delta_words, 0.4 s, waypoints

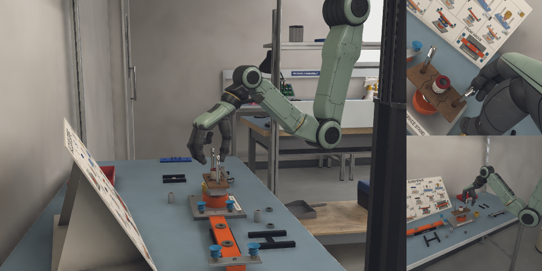R 23 258 1148, 0 100 0, -93 0 -37, 41, tips 19 27 148, 30 86 150, 8 86 150, -14 49 79. Base. Camera 389, 0 17 99, 100 1 0

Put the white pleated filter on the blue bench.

R right 7 up 17 near 61 ccw 13 close 1t500501500i500499500m499500500r500499500
